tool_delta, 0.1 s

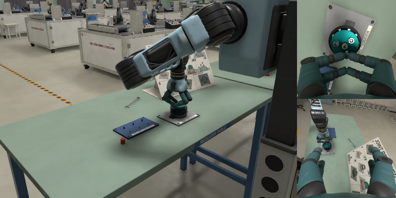R 260 180 1315, -76 57 -31, -51 -21 84, 112, tips 19 -66 131, 19 66 131, -19 66 131, -19 -66 131. L 118 464 1064, 0 100 0, 86 0 -51, 5, tips 19 11 108, 19 -10 108, -19 -5 108, -19 6 108. Base. Camera 525, 0 37 93, 100 1 0

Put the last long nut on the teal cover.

R500500500500500500500r500500500 L500500505500500500495t500497498i500506496m500506495r500495496 B500500500
